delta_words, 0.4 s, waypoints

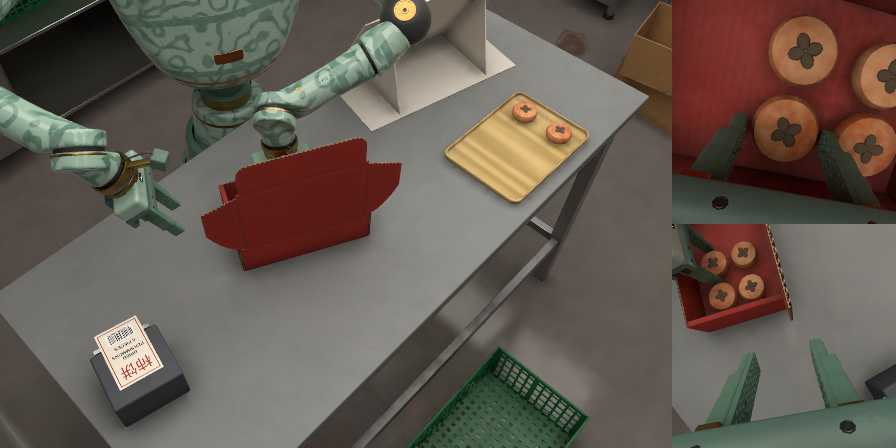R -274 908 677, 46 88 10, 26 -2 -97, 45. L -100 1087 848, 6 98 -19, -94 -1 -34, 62. Base. Camera 1113, 0 81 59, 100 0 0

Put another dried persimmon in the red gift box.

R right 0 L right 8 up 83 away 2 tipaway 0 B500500500
